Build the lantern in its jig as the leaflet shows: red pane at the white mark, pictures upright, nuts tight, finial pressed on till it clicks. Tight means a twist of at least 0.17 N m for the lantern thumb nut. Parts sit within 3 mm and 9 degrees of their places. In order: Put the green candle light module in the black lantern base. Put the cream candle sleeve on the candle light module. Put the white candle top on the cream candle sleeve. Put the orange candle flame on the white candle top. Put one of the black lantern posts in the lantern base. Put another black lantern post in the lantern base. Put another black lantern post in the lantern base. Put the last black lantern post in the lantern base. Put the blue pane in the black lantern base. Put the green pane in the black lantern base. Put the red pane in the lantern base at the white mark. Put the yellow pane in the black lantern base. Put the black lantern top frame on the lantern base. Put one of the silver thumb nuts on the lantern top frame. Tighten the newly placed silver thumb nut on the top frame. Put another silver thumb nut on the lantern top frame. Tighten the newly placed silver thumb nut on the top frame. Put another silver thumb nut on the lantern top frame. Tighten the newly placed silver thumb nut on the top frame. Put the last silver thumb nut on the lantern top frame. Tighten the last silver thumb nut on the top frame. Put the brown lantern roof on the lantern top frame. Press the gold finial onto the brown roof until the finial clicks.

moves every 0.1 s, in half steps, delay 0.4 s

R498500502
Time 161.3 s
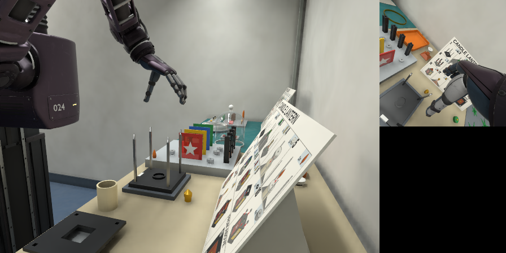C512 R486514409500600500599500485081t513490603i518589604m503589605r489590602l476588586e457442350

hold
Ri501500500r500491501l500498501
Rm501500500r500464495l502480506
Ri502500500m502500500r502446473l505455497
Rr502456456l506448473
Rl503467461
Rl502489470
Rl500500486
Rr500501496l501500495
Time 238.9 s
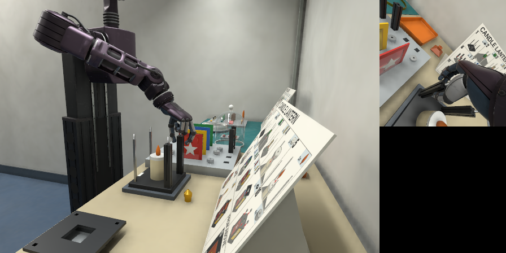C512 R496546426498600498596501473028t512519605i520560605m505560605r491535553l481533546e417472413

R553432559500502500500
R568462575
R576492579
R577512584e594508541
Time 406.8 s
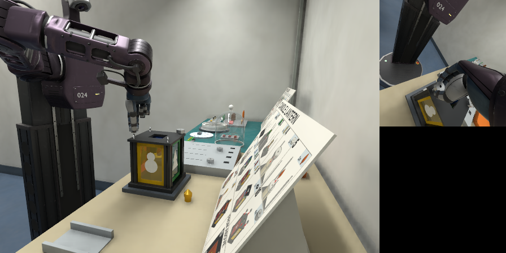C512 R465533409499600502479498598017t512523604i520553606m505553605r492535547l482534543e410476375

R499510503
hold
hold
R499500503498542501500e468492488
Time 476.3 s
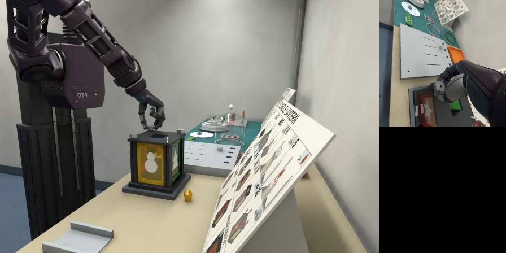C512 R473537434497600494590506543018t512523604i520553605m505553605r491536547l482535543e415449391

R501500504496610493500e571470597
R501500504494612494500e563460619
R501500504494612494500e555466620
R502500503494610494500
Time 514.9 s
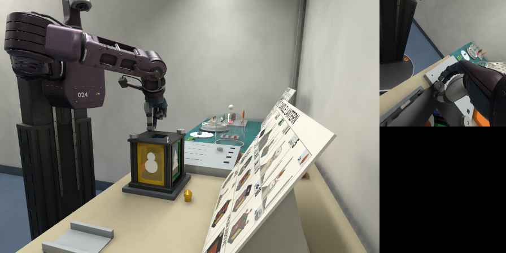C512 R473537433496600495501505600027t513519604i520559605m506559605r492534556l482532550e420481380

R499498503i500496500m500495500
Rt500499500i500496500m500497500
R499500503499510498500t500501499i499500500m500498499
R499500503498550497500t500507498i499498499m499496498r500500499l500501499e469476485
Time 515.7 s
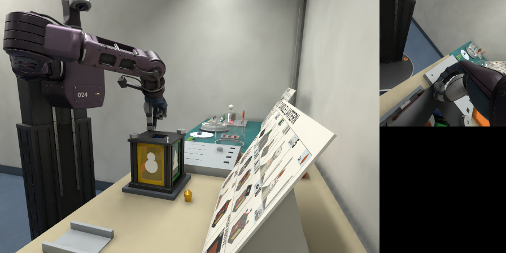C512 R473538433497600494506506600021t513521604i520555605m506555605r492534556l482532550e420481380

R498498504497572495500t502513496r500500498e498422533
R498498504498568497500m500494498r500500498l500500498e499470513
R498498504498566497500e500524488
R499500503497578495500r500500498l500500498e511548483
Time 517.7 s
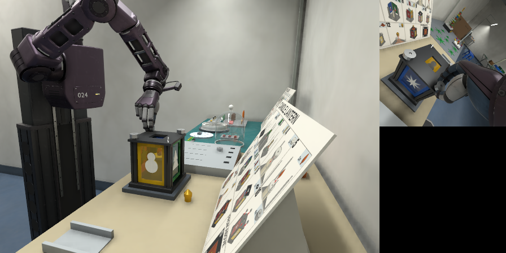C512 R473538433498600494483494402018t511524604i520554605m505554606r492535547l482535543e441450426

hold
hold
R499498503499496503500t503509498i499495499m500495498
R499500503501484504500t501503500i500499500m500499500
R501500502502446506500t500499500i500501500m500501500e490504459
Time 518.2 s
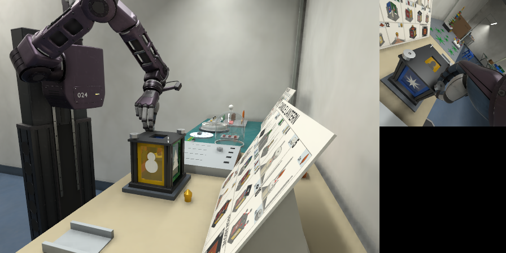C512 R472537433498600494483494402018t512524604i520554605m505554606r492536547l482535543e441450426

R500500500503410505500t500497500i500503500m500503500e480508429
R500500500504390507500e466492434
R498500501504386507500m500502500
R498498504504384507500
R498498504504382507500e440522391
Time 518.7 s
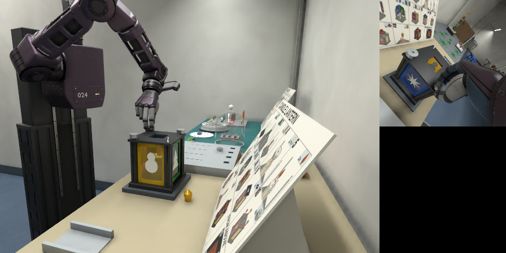C512 R473537433496600494498494400020t512523604i520555605m505555606r492536547l482535543e441450423

R498500501504382507500m500502500r500499502l500499502e431538380
R499502498504384507500i500501500r500499503l500498504
R500500500504384507500t501499500e427526418
R499498503504388507500m501500499r500499505
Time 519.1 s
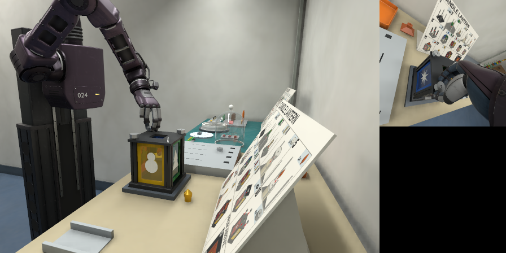C512 R473537433496600494569498428025t512520604i520558605m505558606r492536547l482535543e433448410

R501498502505414504500l501500501
R503498501504448502500r500499504l501500501
R502500503501464502500l501500501
R501500504501468502500r500500502l500500501
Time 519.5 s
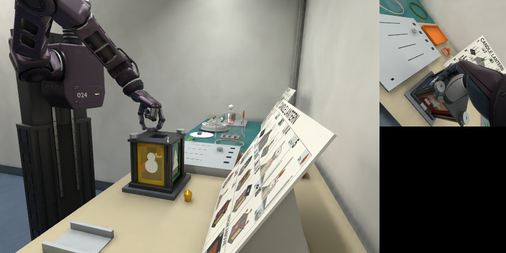C512 R472538433496600494600504500026t512520604i520559605m505559606r492535550l482533546e419454390

R501498502501468502500l500500501e510462537
R503498501501470502500l500500502e504488514
R504500502501466502500
R499502503502448503500e478614412
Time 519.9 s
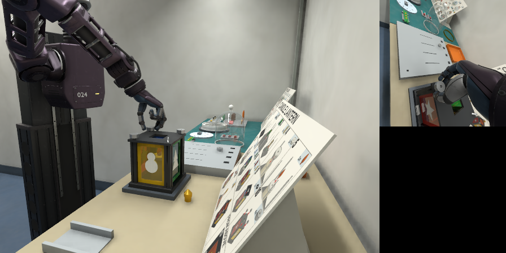C512 R472538433496600494589506545027t513520604i520559605m506559605r492534554l482533548e415451389

R497500499503430505500e482650411
R498498497505428504500t500501501
R500498500503452501500
hold
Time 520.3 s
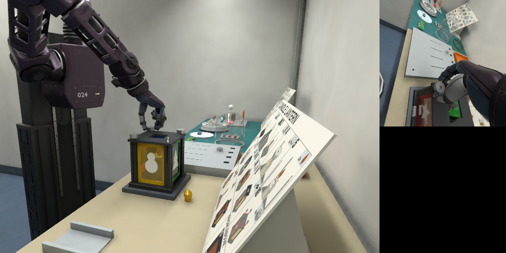C512 R473537434497600494577507563027t513519604i520559605m506559605r492534556l482533549e416450390

R499500506
hold
hold
hold
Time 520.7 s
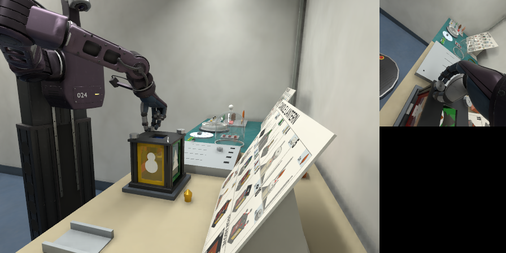C512 R473537433497600495544506590027t513519605i520559605m506559605r492534556l482533550e414473378

hold
R501500502498500501500
hold
hold
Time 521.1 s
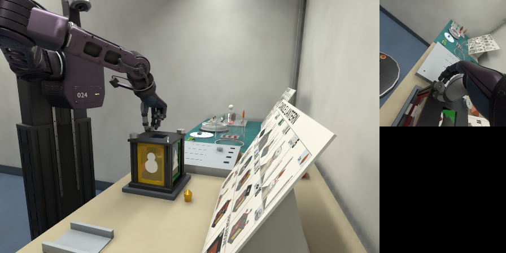C512 R472537433497600495543506590027t513520605i520559605m506559605r492534556l482533550e414473378

R499500503
hold
hold
R499500503500492500500
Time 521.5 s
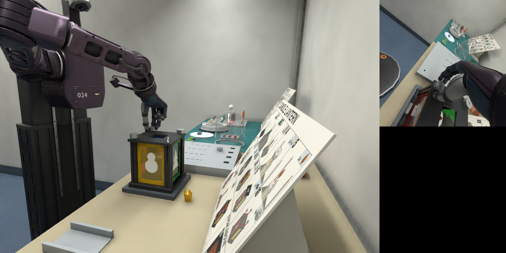C512 R473538433497600494543507590027t513520605i520559605m506559605r492534556l482533550e414473378

R498500504501484502500
R498500504501484502500
hold
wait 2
Rt500507499i500495500m500496500
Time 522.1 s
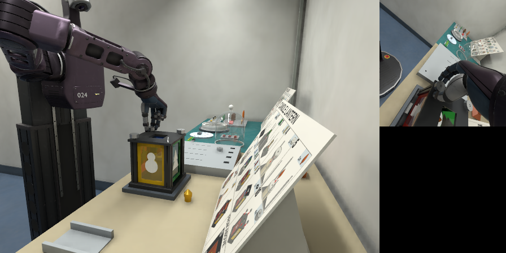C512 R472538433496600494537507593027t513520605i520559605m506559605r492534556l482533550e415474378

hold
Ri500495500m500495501
Rt499500500i500496500m500498500
Rt500509497i500495498m499496498r500500499
Rt502521493i499490497m499491496r500500497l500500498
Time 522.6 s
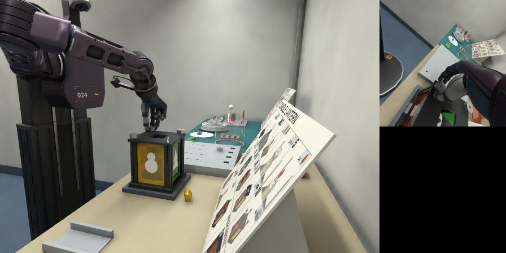C512 R472538433496600494535507594022t513522605i520557606m506557605r492534556l482533550e415475378

Rt503532486i498486494m499487493
R501498502m500487494l501500498
Ri497485494m500487494r500500498l501501498
Rt503528488i497485495r500500498
Rt501521493i498489497m500491497r500500498l500500498
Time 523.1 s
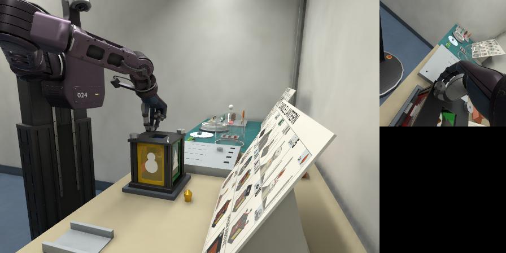C512 R472538433496600494535507594018t513524604i520554605m505555605r492534554l482533549e415475378

Rt501522492r500500498l500500498
Rt501521492r500500498
Rr500500498l500500498
Rt502524491i498488496m499489496r500501498l500501498
Rt502528489i498486495m499487495
R499498503499528498500t503530487i497485494m499486494
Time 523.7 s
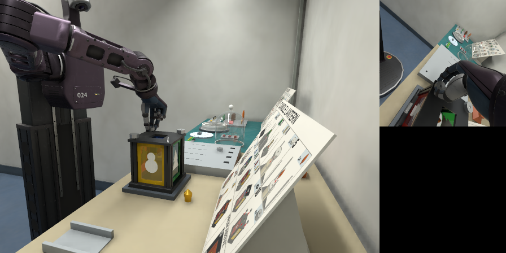C512 R472538433496600494535506594017t513524604i520554605m506555605r492534550l482533545e415475378

R499500503495564496500t502529487m499487494r500501499l500501499
R501498504496580493500t502528488m499488494e489408527
R499498503497574495500t503529487i498484494m500487494
R499498503499566498500r499501499e500444526
R498500504499568498500e499512496
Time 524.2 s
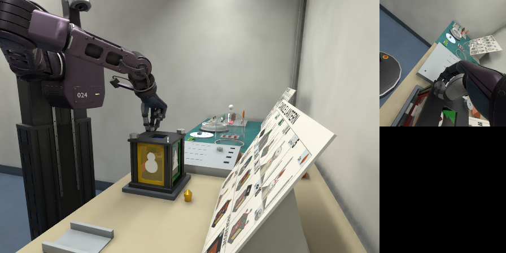C512 R472538433496600494546507588017t513525604i520554605m505554605r492535548l482534543e414474378

R499500503497582495500i497486495
R501498502498574494500
R502498503499542496500
hold
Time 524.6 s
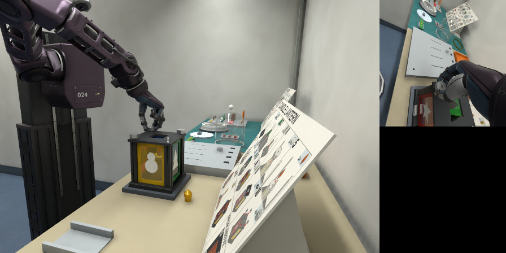C512 R472538433496600494583507555016t511525604i521553605m505554605r492536547l482535542e413458384

R501498502t506522492i498489497m499489496
Rt506521493m499490496
R501498502497506499500i498489496
R501498502497536499500t504521492
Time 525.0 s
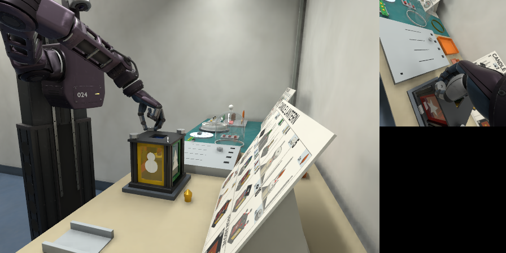C512 R472538434497600495598504519017t511525604i520553605m506555605r491536547l482535542e415464382

R499500503498570497500
R499500503497588495500e556494542
R498498501496588493500t503522492i498487496e562464565
R500498500497558495500t504525490i498486495m500488495
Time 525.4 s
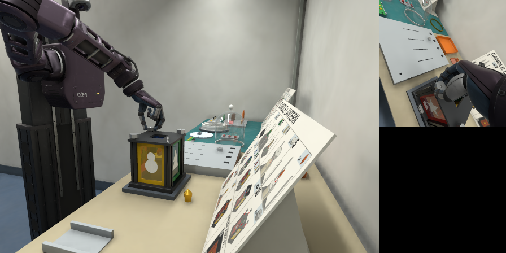C512 R472538433497600494599504516017t513525604i520554605m505555605r491536547l482535542e415464382

R500498500498524497500t505527488i498485494m500486494e516482525
Rt504520492i498489496m500490495
Rt505523491i497487496m500488495
Rt505526489i497486495m499487494
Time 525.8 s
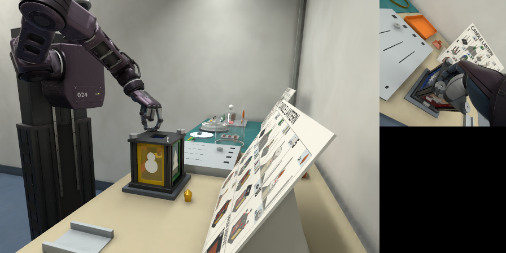C512 R472538433497600494592501460017t512525604i520554605m505555605r491536547l482535542e425462390

Rt505529487i497485494m499486493
R501498502500510500500e507488514
R499498503499542498500e528460558
R499498503498574497500t506529487i497485494m500487494e544438603
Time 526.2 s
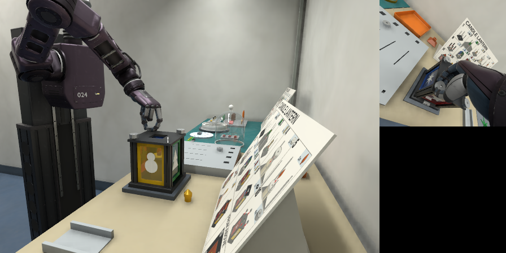C512 R472538433497600494590500456017t512525604i520553605m505555605r491536547l482535542e427460393

R501498502495592496500e545436624
R501498502495584496500t505524490i498487495m500489495e534456607
R498498501498552497500t505521492i498488496m500490496
Rt507524490i498487495m500488494
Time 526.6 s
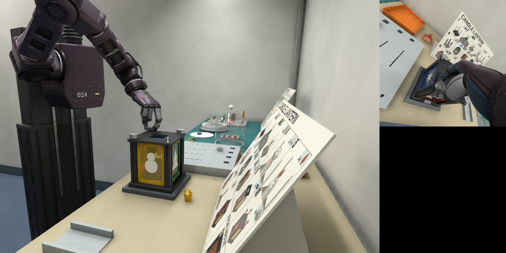C512 R472538433497600495580499441016t512525604i520553605m504554605r491536547l482535542e429457397

Rt509526489i497486495m500485493
Rt510528488i497485494m499484493
R498498501
R498498501499516498500e508510502
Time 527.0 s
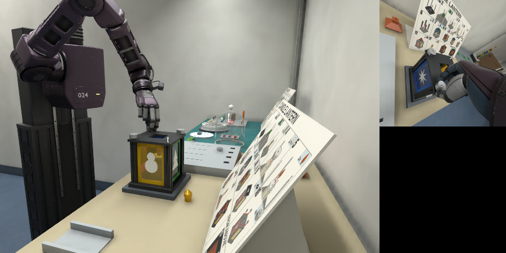C512 R472538434497600495545497411016t510526604i521553605m505556605r491536547l482535542e436448416

R498498501498540497500i497484494e517522501
R498498501498556497500e520518516
R498498501496558498500e517506534
R498498501496544498500t511529487
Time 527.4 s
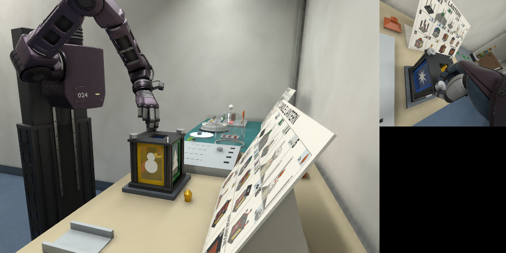C512 R472538434497600495544497410016t510526604i521553605m504555605r491536547l482535542e436448417

R498498501499522498500
Re499496503
hold
hold
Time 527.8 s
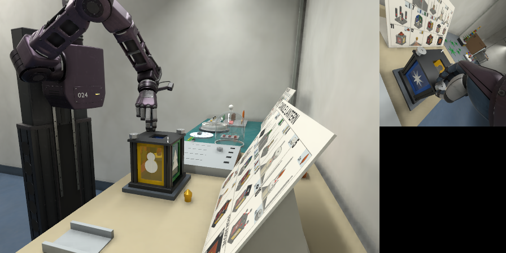C512 R472538433497600494510494401015t509526604i522552605m504555605r491536547l482535542e440451420

Rt509520493i497489496m500490495
Rt502505499i499498499m500497499
Rt500498500i500502500m500501500
Rt500497500i500504500m500503500
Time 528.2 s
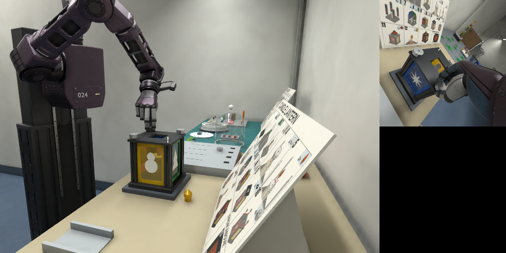C512 R473538434497600495505495400015t509526604i522552605m504555605r491536547l482535542e440451421

Rt501494500i500507500m500507500r500500501l500500501
Rt503494500i500507500r500499504l500499503
Ri498505500m501502500r500499503l501497503
Rt503498500i498502500r500499505l500499503
hold
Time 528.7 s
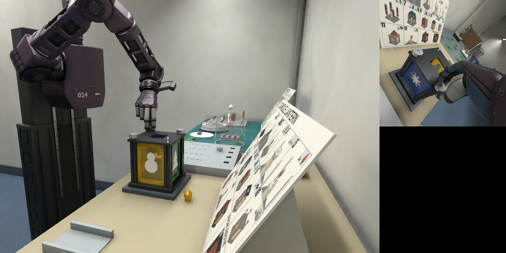C512 R472538433497600494505495400020t509523604i522554605m504557605r491536547l482535542e440451421

Rr500500503l500500502
hold
Rr500500502
Rl500500501
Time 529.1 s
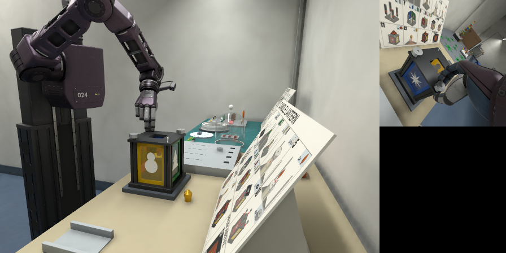C512 R472538433497600494505495400031t512517604i521561605m505561605r491535551l482533545e440451421

R498498501l500500501
R501482502500498500500r500499501l500500501
R506462506500496500500l501500501e484470508
R524454515500486500500l501500501e485470517
R546462527501474502500
R565482534503464501500l500500501e512514507
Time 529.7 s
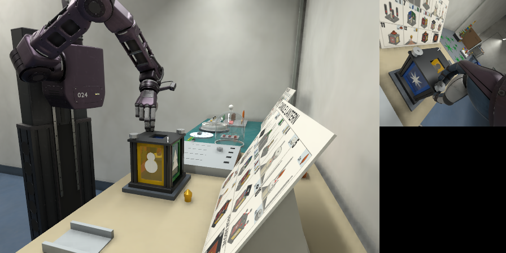C512 R472538433497600494505495400031t513517604i520561605m505561605r491534555l481533548e440450421

R572500537503460501500e522532500
R573512536502458499500e528544496
R573514538503458498500e528548496
R573514538503458498500e527552494
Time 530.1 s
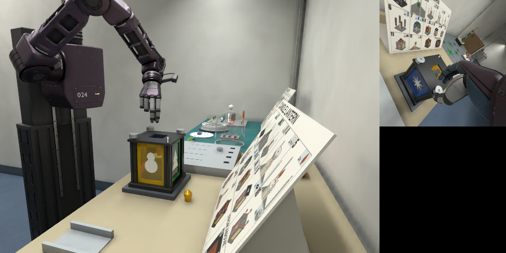C512 R477530436497600494514495401031t513517604i520561605m505561605r491534556l482533549e438446424

R573514538503458498500e527556494
R573514538503458498500e526562492
R572514537503460498500e526564495
R572516537502460499500e523568499
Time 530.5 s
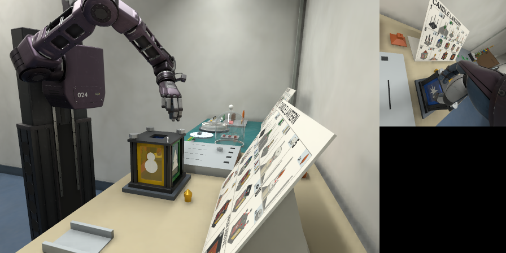C512 R492531443498600495541497409031t513517604i520561605m505561605r491534556l482533550e443454424

R573516538503458498500e523574502
R570516538503460498500e519572507
R567514533503462498500e515566512
R555510529502468499500e513558516
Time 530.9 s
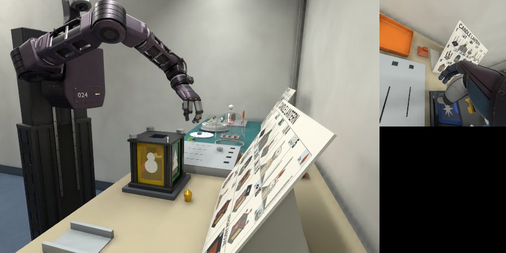C512 R506534450499600497565499424031t513517604i520561605m505561605r491534556l482533550e448465423

R540508521502476499500e511544517
R523506513502486499500
hold
R501500502501498497500
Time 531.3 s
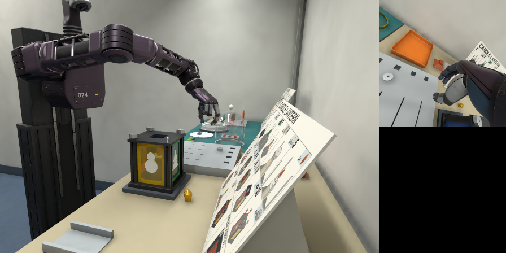C512 R521537457499600499583500444031t513517604i520561605m505561605r491534556l482533550e452479425

hold
hold
hold
hold
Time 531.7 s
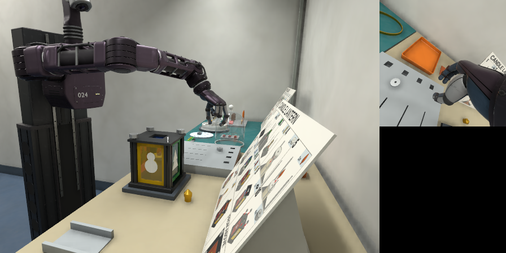C512 R527538460499600500589501454031t513517604i520561605m505561605r491534556l482533550e454485427

R497498502
hold
hold
hold
B501499502
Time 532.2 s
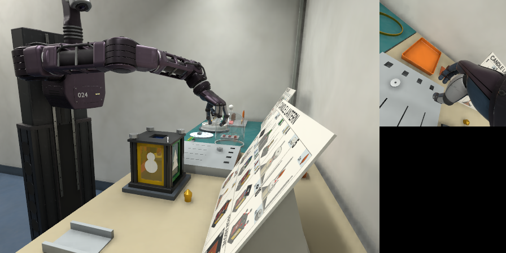C512 R527538460500600500589500455031t513517604i520561605m505561605r491534556l482533550e454485427

B504496513
B510490531
B515484549
B519480560
B520480562
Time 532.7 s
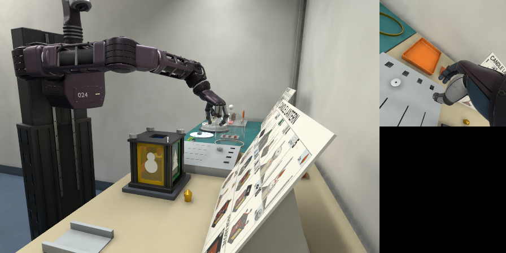C512 R527538460500600500589500455031t513517604i520561605m505561605r491534556l482533550e454485427

B519481558
B514486545
B508492527
hold
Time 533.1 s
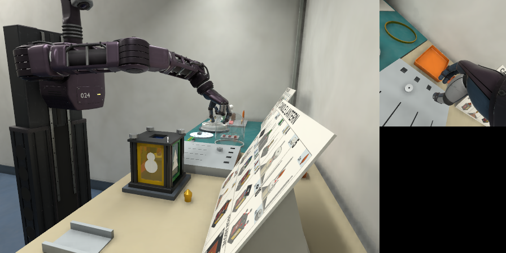C512 R531538472500600500595500468031t513517604i520561605m505561605r491534556l482533550e462485428

hold
hold
hold
hold
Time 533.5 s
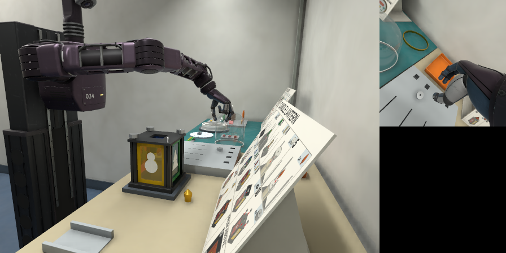C512 R534538481500600500598500479031t513517604i520561605m505561605r491534556l482533550e472485430

R500524500e501530497
R498550501e504550499
R499576498e499564498
R499584498e496568499
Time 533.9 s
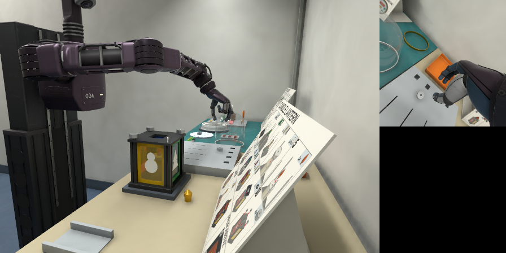C512 R534538481500600500598500479031t513517604i520561605m505561605r491534556l482533550e472485430

R500574500e496564506
R498554501e492558503
R498534501e494536502
R498522501
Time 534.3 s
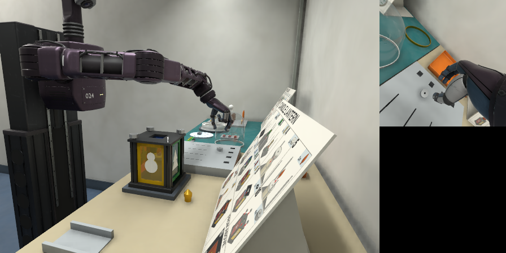C512 R534549481500600500598500479031t513517604i520561605m505561605r491534556l482533550e472493430

R498510501
hold
hold
R498520501
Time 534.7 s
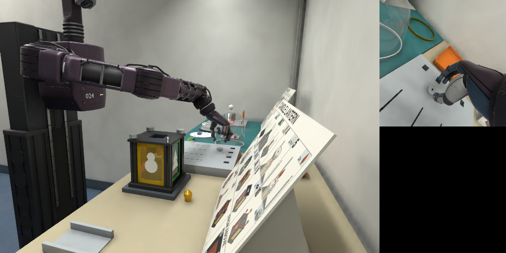C512 R534559481500600500598500479031t513517604i520561605m505561605r491534556l482533550e471504431

R497538503502500499500
R497540503e491538505
R499524503e493530504
R498512501
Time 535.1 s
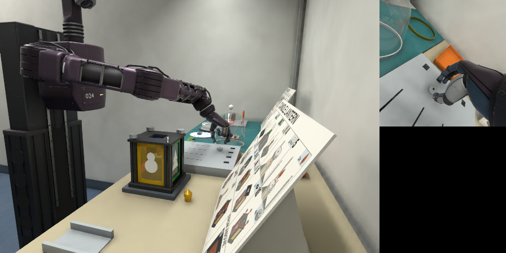C512 R534560481500600500598500479031t513517604i520561605m505561605r491534556l482533550e471505431

R499504503500500500500
hold
hold
R498498501
